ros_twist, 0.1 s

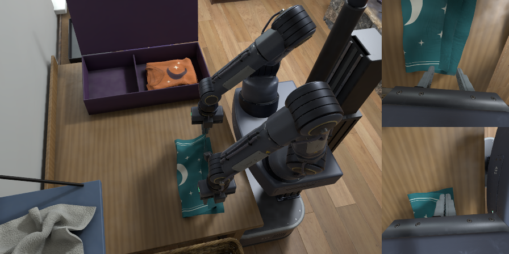R 306 -45 61, 0 0 -100, -99 13 0, 2. L 340 224 52, -1 0 -100, -100 -1 1, 51. Base. Camera 530 591 1040, -14 -55 -82, -98 21 3

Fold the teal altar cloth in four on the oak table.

right_twist: {linear: {x: 0.027, y: 0.012, z: 0.049}, angular: {x: 0.00, y: 0.00, z: 0.00}}
right_gripper: {position: 0.003}
left_twist: {linear: {x: 0.000, y: 0.000, z: 0.000}, angular: {x: 0.00, y: 0.00, z: 0.00}}
left_gripper: {position: 0.051}
cmd_vel: {linear: {x: 0.000, y: 0.000}, angular: {z: 0.00}}
